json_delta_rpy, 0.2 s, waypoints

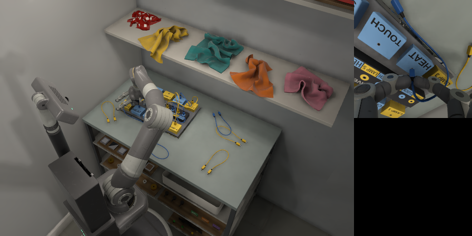R 493 401 72, 6 20 -98, -83 55 6, 3, tips 0 -16 159, 30 124 157, 0 11 161, -30 124 157. Base. Camera -233 -691 1381, 46 48 -74, 73 -69 0

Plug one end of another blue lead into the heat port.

{"arm": {"position": {"x": 0.2, "y": 0.1, "z": -1.3}, "grip": 0.00, "thumb": {"thumb_x": 0.0, "thumb_y": 19.0, "thumb_z": -12.0}, "index": {"index_x": 0.0, "index_y": -7.0, "index_z": 6.0}, "middle": {"middle_x": 0.0, "middle_y": -27.0, "middle_z": -20.0}, "ring": {"ring_x": 0.0, "ring_y": -7.0, "ring_z": 6.0}}}
